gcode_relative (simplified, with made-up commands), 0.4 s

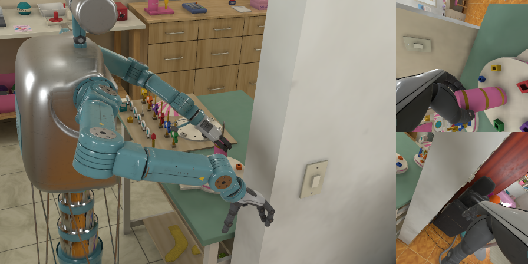R 347 -570 265, 0 0 -100, 100 0 0, 96, tips 15 -12 123, 21 106 124, 4 106 125. L 545 -18 145, 60 19 -78, -32 95 -2, 45, tips 14 -16 124, 21 -76 125, 4 -76 125. Base. Camera -193 -1385 1084, 37 79 -50, 92 -39 7

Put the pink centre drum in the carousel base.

T2 G91 G1 X-0.2 Y-0.7 Z-4.4 A0.3 B0.3 C0.0 S29.5
